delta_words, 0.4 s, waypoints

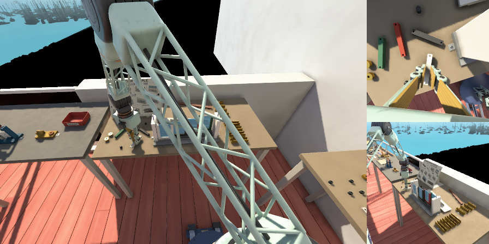R -324 745 601, 0 100 0, 91 0 -41, 15. Base. Camera 783, 0 69 72, 100 0 0

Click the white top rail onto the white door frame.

R right 18 up 148 away 3 cw 6 close 15
